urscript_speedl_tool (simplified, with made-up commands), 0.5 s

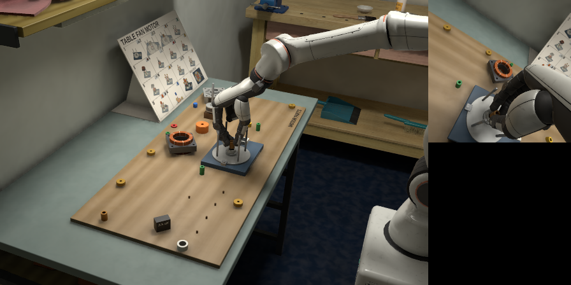R 83 687 1205, 9 99 -8, -88 12 47, 5, tips 22 54 177, 33 80 178, 9 79 178, -14 60 80, -31 59 73. Base. Camera 766, 2 50 86, 100 -4 0

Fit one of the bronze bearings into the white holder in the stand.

speedl(in_tool([0.001, 0.006, 0.011, 0.03, 0.01, 0.00]), a=5)
rq_move(255)
set_thumb([0.000, 0.000, 0.000])
set_index([0.000, 0.000, 0.000])
set_middle([0.000, 0.000, 0.000])
set_ring([0.000, 0.000, 0.000])
set_little([0.000, 0.000, 0.000])
set_base([0.000, 0.000, 0.000])
